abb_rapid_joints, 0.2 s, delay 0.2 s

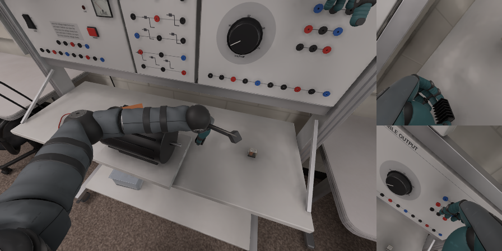R joints 135 19 -86 53 -88 99 -146, 505 -114 1274, 0 0 -100, 100 0 0, 96, tips 15 -12 123, 21 106 124, 4 106 125, -13 107 122, -28 104 102. L joints 76 35 -83 105 41 -82 61, 506 99 874, 2 17 -98, -99 11 0, 35, tips 15 -22 124, 21 -72 125, 4 -73 125, -12 -67 122, -27 -69 109. Torso joints 681. Camera 132 26 1324, 66 22 -72, 31 -95 0
T_ROB_R: MoveAbsJ [134.6,19.1,-86.3,53.1,-88.0,99.2,-145.6], vmax, fine, tool0;
T_ROB_R: g_MoveTo 96.0;
T_ROB_R: Set_thumb [14.9,-12.0,123.1];
T_ROB_R: Set_index [21.1,105.6,124.2];
T_ROB_R: Set_middle [3.9,106.3,125.3];
T_ROB_R: Set_ring [-12.6,106.7,121.6];
T_ROB_R: Set_little [-28.2,104.3,102.2];
T_ROB_L: MoveAbsJ [76.0,34.9,-83.3,104.9,41.2,-82.4,61.5], vmax, fine, tool0;
T_ROB_L: g_MoveTo 35.2;
T_ROB_L: Set_thumb [15.4,-22.1,123.8];
T_ROB_L: Set_index [21.4,-72.0,125.2];
T_ROB_L: Set_middle [4.0,-72.7,125.0];
T_ROB_L: Set_ring [-12.0,-67.4,121.6];
T_ROB_L: Set_little [-27.3,-68.9,109.2];
Set_torso [681.0];

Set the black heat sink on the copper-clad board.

T_ROB_L: MoveAbsJ [76.5,35.1,-82.8,105.2,41.9,-83.0,61.0], vmax, fine, tool0;
T_ROB_L: g_MoveTo 20.2;
T_ROB_L: Set_thumb [16.5,-36.6,120.5];
T_ROB_L: Set_index [21.0,-61.2,123.0];
T_ROB_L: Set_middle [4.1,-67.8,123.7];
T_ROB_L: Set_ring [-12.1,-67.3,121.6];
T_ROB_L: Set_little [-27.3,-68.7,109.2];
